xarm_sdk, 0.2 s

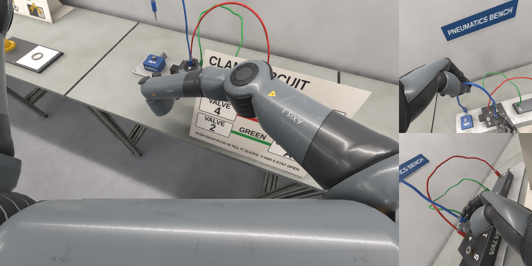R 671 35 111, 100 0 -3, 0 -100 3, 15, tips 16 31 124, 25 62 125, 6 62 125, -14 43 57. L 732 103 469, -6 -33 -94, -97 25 -2, 0, tips 16 -43 124, 24 -51 125, 6 -46 124, -14 -43 57. Base. Head 0 62. Camera 115 0 559, 47 0 -88, 0 -100 0
right.set_servo_cartesian([670.9, 35.2, 111.2, 138.4, -87.3, 41.5])
right.set_gripper_position(136)
right.move_thumb(15.8, 30.5, 124.2)
right.move_index(24.9, 62.4, 125.3)
right.move_middle(5.6, 62.3, 125.2)
right.move_ring(-13.6, 43.0, 56.7)
left.set_servo_cartesian([732.3, 102.6, 468.7, -178.5, -19.6, -104.7])
left.set_gripper_position(0)
left.move_thumb(16.0, -43.4, 123.7)
left.move_index(23.8, -50.6, 125.0)
left.move_middle(5.6, -46.3, 124.1)
left.move_ring(-13.5, -42.6, 56.6)
base.move(0.0, 0.0, 0.0)
head.move(0.0, 61.9)

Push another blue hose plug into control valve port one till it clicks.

right.set_servo_cartesian([670.6, 35.2, 111.0, 138.2, -87.3, 41.7])
right.set_gripper_position(218)
right.move_thumb(16.8, 25.5, 123.2)
right.move_index(25.8, 66.7, 124.3)
right.move_middle(5.6, 66.5, 124.1)
right.move_ring(-13.6, 42.0, 61.7)
left.set_servo_cartesian([732.2, 102.8, 468.6, -178.5, -19.6, -104.7])
left.move_thumb(21.5, -73.4, 108.7)
left.move_index(21.9, -32.7, 117.3)
left.move_middle(5.6, -33.2, 115.5)
left.move_ring(-13.4, -42.2, 56.5)
